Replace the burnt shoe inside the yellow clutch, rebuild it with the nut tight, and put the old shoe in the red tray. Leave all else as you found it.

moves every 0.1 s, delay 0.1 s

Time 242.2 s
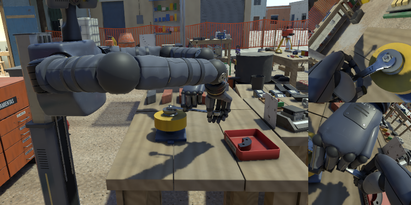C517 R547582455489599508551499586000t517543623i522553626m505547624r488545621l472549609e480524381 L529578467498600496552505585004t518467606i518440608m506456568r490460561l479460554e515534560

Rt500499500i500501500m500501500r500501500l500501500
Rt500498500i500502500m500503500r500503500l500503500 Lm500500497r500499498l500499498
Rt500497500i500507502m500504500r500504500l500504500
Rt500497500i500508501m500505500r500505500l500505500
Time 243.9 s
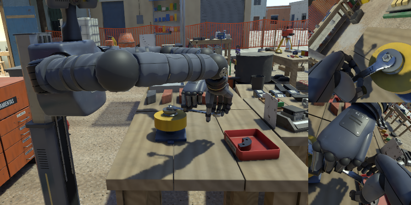C517 R548574454489599508552498586052t515513624i521580625m504580625r487581622l473583610e479520381 L529578467498600496552505585005t518467606i518440608m506456568r490459560l479460554e515534560

R512467490497501496500e500484504 L500499501500498500500
R520473486496501493500e501487505 L501499501500497500500
R521481486495500493500 L502499501
R517488489496500494500 L502499500
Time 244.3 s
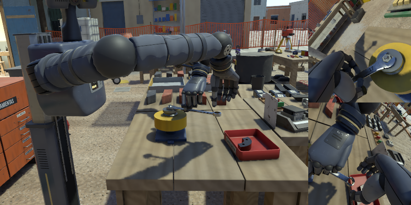C517 R554561449496600504553499585052t515513624i521580625m504580625r487581622l473583610e479514383 L529578467498600495550505587005t518468606i518440608m506456568r490459560l479460554e515534561

R509494494498500496500 L503500499
L504499498
L505499498
R500500500 L505499498
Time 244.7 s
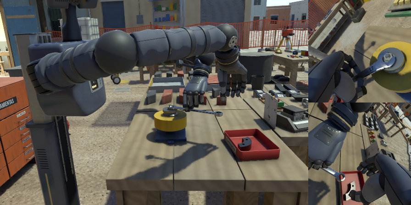C517 R558558447501600501553499585052t515513624i521580625m504580625r487581622l473583610e480514384 L531578466498600496550505587005t518468606i518440608m506456568r490459560l479460554e516534560

L503499499
hold
hold
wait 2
L501499501
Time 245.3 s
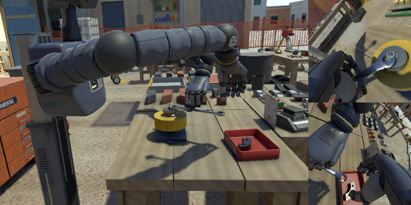C517 R558558447501600501553499585052t515513624i521580625m504580625r487581622l473583610e480514384 L532578466498600495550505587005t518468606i518440608m506456568r490459560l479460554e516534559

Lt498498499l500500501
hold
hold
hold
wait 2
